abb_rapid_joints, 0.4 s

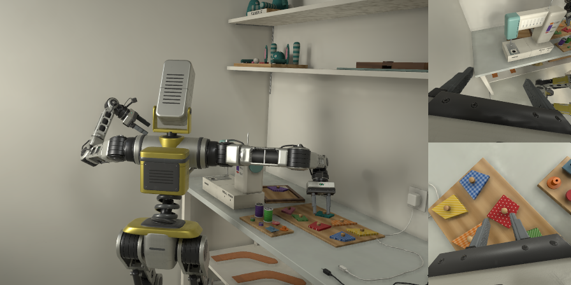R joints 79 116 -93 98 -99 104 157, 99 -613 68, -49 -5 -87, -9 100 -1, 43. L joints 63 45 -13 90 -79 99 -47, 489 238 317, 28 -77 -57, -96 -18 -23, 110. Torso joints 320. Base. Camera -1688 -405 646, 98 13 -17, 14 -99 3
T_ROB_R: MoveAbsJ [78.7,115.7,-92.6,98.4,-98.6,104.1,157.3], vmax, fine, tool0;
T_ROB_R: g_MoveTo 43.4;
T_ROB_L: MoveAbsJ [62.8,45.2,-13.0,90.0,-79.2,99.4,-46.5], vmax, fine, tool0;
T_ROB_L: g_MoveTo 110.0;
Set_torso [320.4];
Set_base [0.0,0.0,0.0];

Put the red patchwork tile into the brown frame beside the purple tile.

T_ROB_R: MoveAbsJ [75.9,117.9,-92.3,98.8,-94.7,102.0,162.3], vmax, fine, tool0;
T_ROB_L: MoveAbsJ [62.7,45.1,-13.0,90.1,-79.1,99.4,-46.5], vmax, fine, tool0;
Set_torso [321.3];
Set_base [-0.1,0.0,0.0];
